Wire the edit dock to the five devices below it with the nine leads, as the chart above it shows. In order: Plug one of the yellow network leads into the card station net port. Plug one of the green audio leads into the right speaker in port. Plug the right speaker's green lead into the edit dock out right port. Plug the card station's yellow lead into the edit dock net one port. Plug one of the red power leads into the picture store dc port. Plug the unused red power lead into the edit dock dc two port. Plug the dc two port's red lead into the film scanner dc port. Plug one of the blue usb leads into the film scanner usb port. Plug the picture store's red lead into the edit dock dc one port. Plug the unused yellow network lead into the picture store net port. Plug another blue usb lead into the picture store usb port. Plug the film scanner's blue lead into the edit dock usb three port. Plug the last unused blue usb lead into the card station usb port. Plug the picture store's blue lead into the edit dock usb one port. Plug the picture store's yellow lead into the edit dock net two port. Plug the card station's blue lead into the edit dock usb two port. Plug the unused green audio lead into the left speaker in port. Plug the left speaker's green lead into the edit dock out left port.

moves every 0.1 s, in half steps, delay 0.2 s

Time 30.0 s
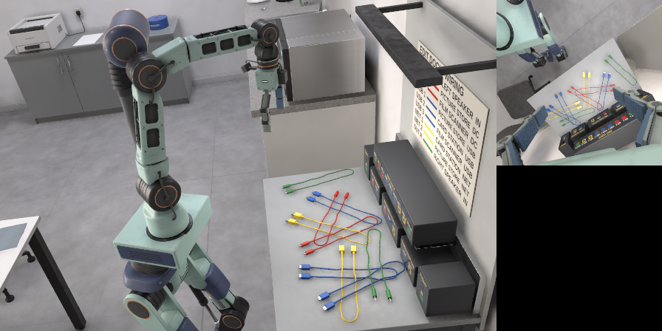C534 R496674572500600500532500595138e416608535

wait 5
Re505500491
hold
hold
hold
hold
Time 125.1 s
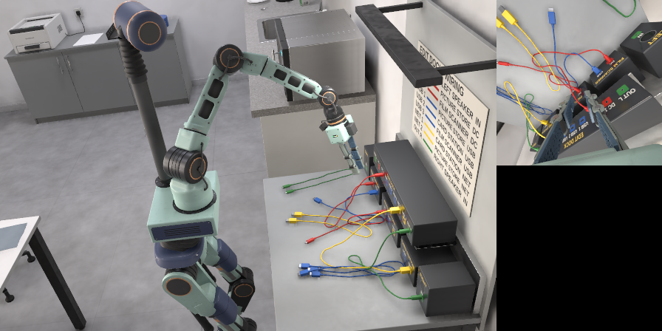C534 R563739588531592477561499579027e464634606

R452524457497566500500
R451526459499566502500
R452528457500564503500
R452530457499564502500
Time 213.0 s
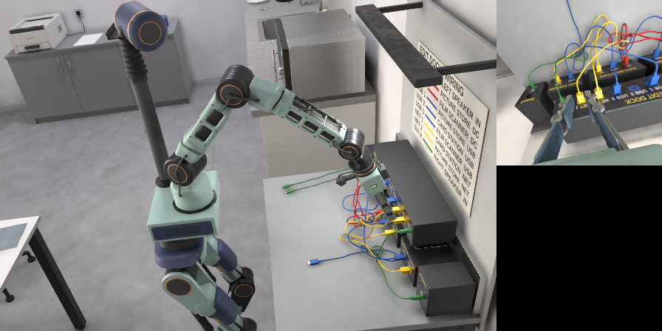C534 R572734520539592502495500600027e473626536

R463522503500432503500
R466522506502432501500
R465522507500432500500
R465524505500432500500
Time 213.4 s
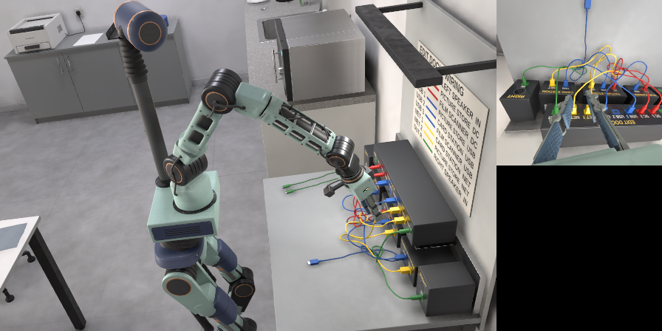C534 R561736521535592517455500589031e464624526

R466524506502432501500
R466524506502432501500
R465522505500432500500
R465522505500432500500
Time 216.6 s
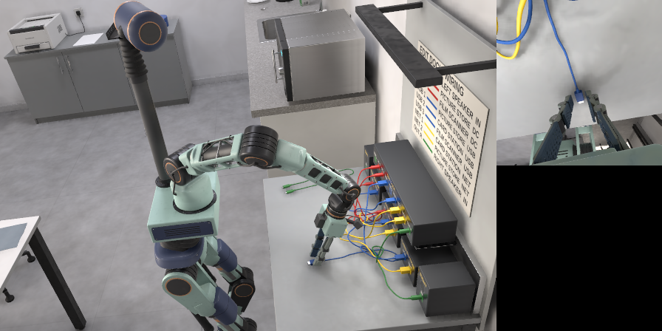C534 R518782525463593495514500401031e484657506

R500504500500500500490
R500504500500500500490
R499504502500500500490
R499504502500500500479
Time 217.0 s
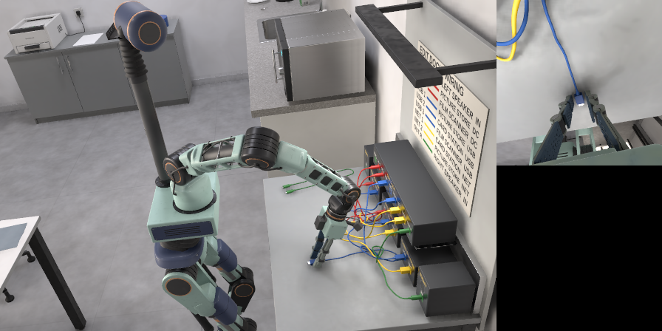C534 R518784525463593494514500401029e485658506

hold
hold
hold
hold
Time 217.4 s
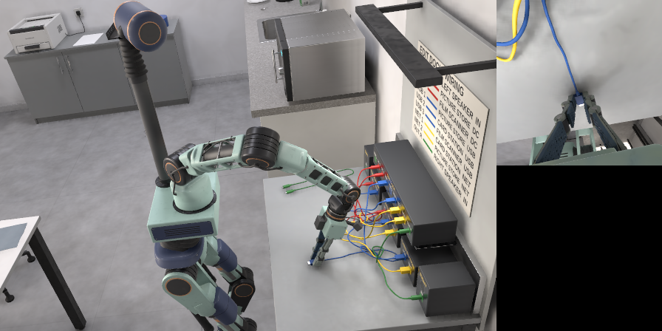C534 R518784525463593494514499401017e485658507

hold
hold
R500476500
R502448501500506500500
R508436509500524500500
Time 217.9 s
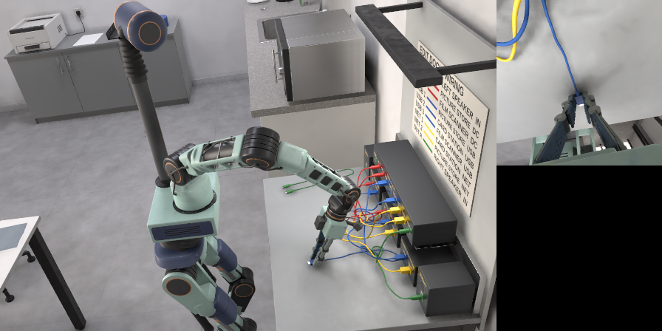C534 R518783526463593494514500401017e485658507

R516442516500546500500
R523452519502560501500
R523462522502564501500
R525468523502564501500
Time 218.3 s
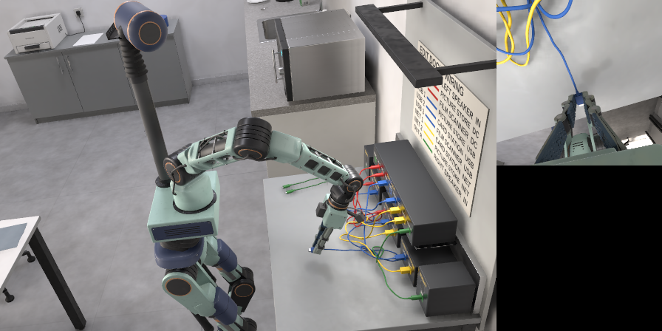C534 R520771528463593503490499400017e481651507

R525468523500566500500
R523470522500566500500
R523470522500564500500
R526468522501566498500
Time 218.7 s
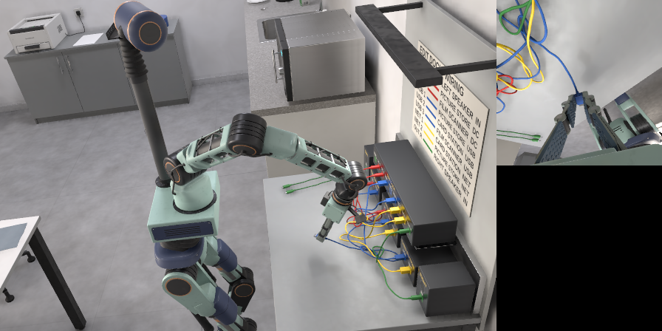C534 R526763533469593520444499417017e478647507

R525468523501566498500
R525468523502564501500
R526468522502564501500
R529470522500564500500
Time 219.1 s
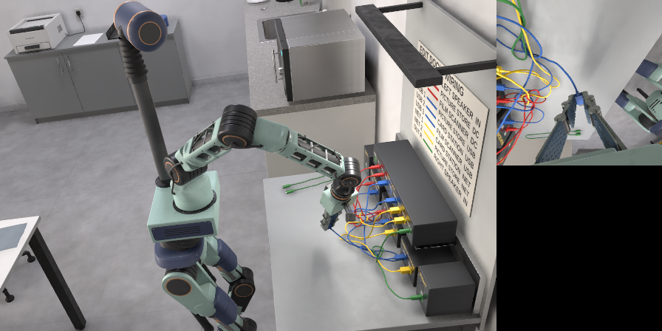C534 R531756538483593533411500455017e472641508

R530472520500566500500
R532474521500564500500
R536476522501566498500
R537478521501564498500
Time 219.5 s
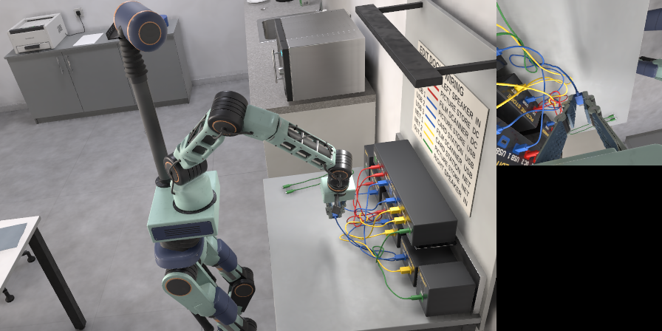C534 R537750543501593537400500502017e467634512

R540478520500564500500
R542480522500564500500
R542480522500564500500
R542480522501566498500
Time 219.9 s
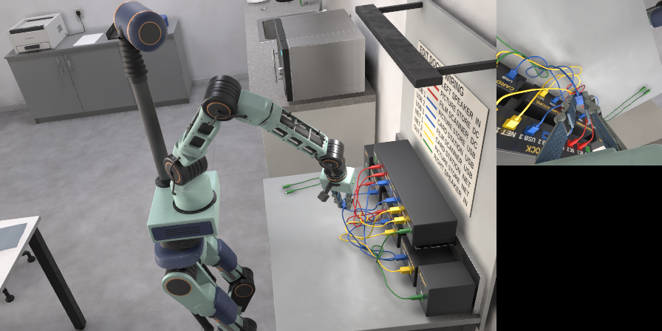C534 R545746547517593534410500544017e464626521

R542480522500566500500
R542482522500566500500
R543484520500564500500
R544486519498566499500
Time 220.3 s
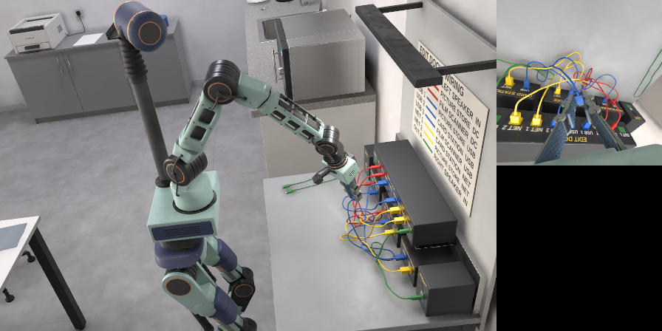C534 R554741551531592522442500582017e465621534

R546490520498562499500
R550502515498544499500
R548516508500526500500
R530516502
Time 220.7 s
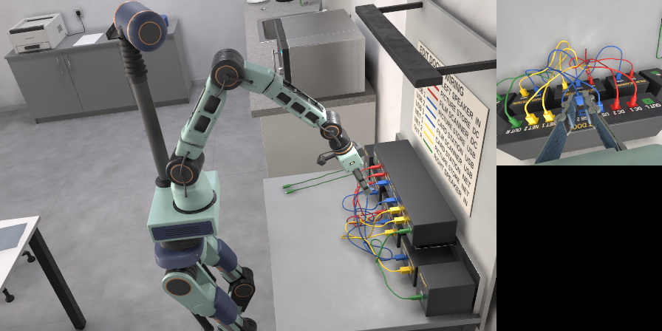C534 R565738556539592504490500600017e468620552

hold
hold
hold
R512502502
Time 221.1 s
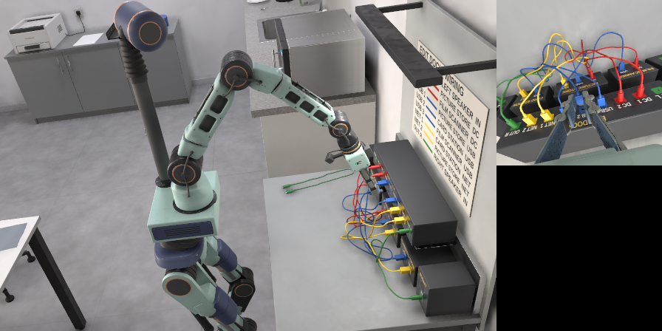C534 R571741557539592501498500600017e474623557

R523504501
R526506501
R526504501
R520504501498500499500
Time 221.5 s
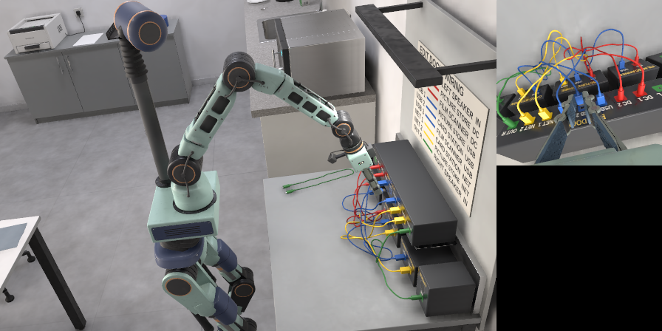C534 R574741557539592501498500600017e475624557

R513506500
R514506499
R521500499
hold
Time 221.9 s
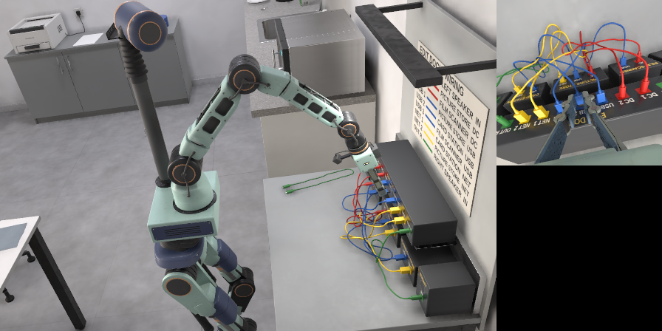C534 R577742557539592500498501600017e479627557

R513500500
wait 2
R517500501
R523500501
R526502501
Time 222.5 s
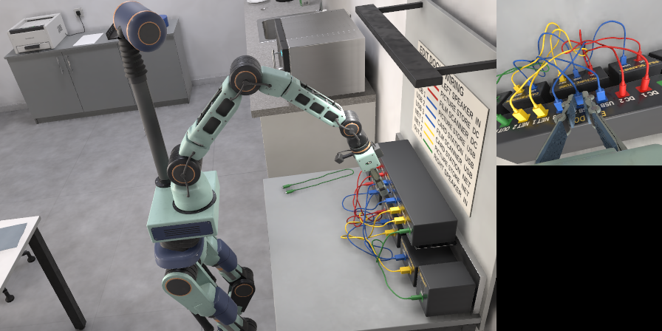C534 R578742557538593500498501600017e480628557

R523502501
R523502501
R521502499
R513502500
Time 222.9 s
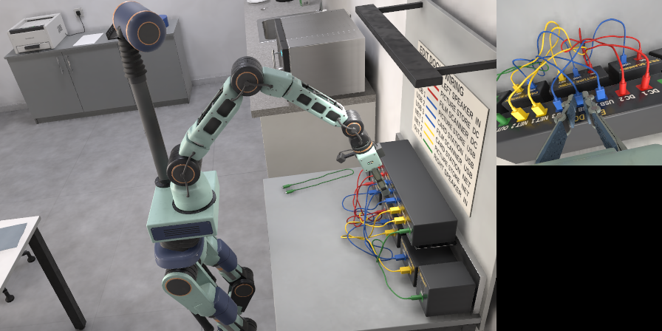C534 R580742557537593500498501600017e481629558

R503502500
R500500500
R497500500
hold
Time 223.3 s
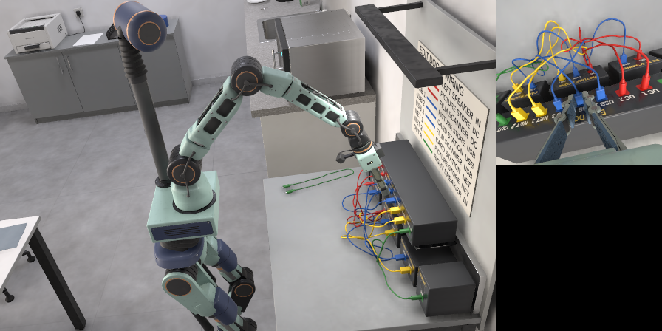C534 R579742557538592500498501600017e480628558

hold
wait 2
R498500499500498500510
R500500500
hold
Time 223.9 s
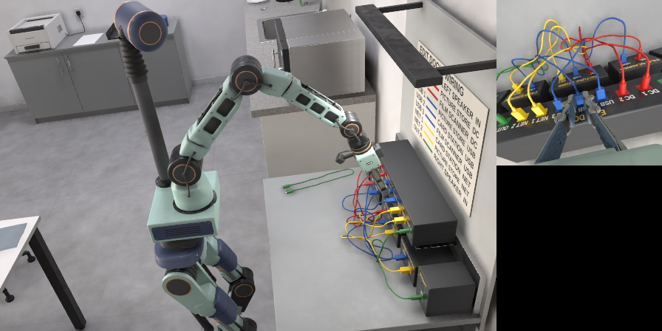C534 R579742557539592500498501600017e480628558

hold
hold
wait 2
R488478498
R474458499
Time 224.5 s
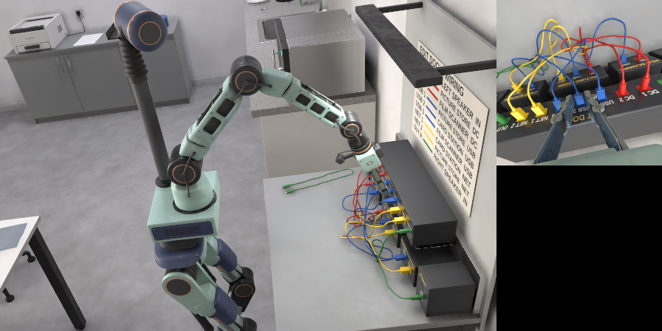C534 R579742557539592501497501600027e480628557

R449450502500496500500
R431460508500490500500
R431484526500468500500
R444508545500448503500
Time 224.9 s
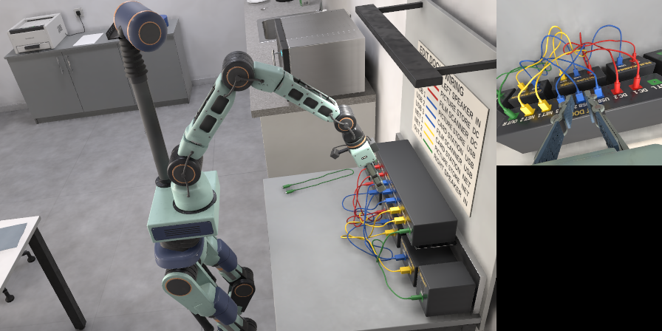C534 R573735557539592501496501600027e473623557

R455524551500436503500
R460526555502434501500
R458526556502434501500
R458526554502434501500
